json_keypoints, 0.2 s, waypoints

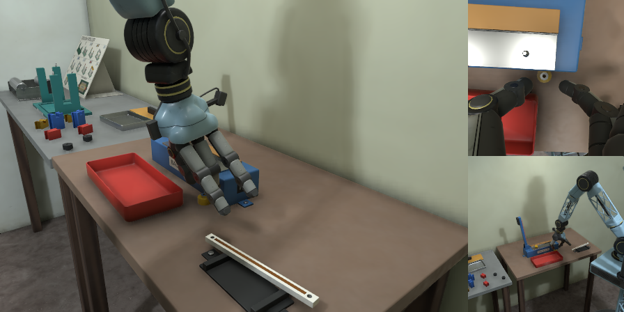R 658 41 54, 23 -7 -97, -29 -96 0, 40, tips 0 -33 176, 30 125 157, 0 31 178, -30 125 157. Camera 171 -388 355, 76 54 -36, 58 -81 1
{"arm": {"points": [629.9, 49.6, 170.9, 666.4, 70.1, 54.4, 649.1, 12.4, 54.4], "thumb": [0.0, -32.8, 176.1], "index": [30.3, 124.7, 156.9], "middle": [0.0, 30.7, 177.9], "ring": [-30.3, 124.6, 157.0]}}

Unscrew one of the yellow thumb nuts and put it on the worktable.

{"arm": {"points": [637.7, 47.0, 165.9, 668.1, 69.4, 48.4, 652.4, 13.7, 47.9], "thumb": [0.0, -30.3, 175.6], "index": [30.3, 124.3, 157.8], "middle": [0.0, 28.3, 177.4], "ring": [-30.3, 123.9, 158.2]}}
